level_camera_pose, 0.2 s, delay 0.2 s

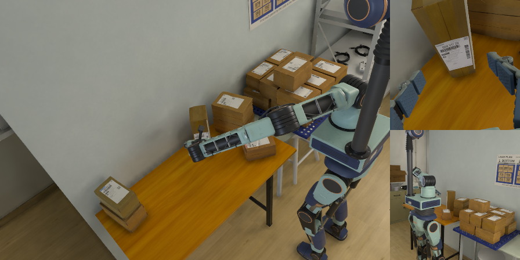R -145 1062 1031, -3 61 79, 100 0 4, 105. Base. Camera 2027, -11 68 72, 99 16 0
R464765508497561579600500504105 B500500500

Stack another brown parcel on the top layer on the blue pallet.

R464777522497561579600500504105
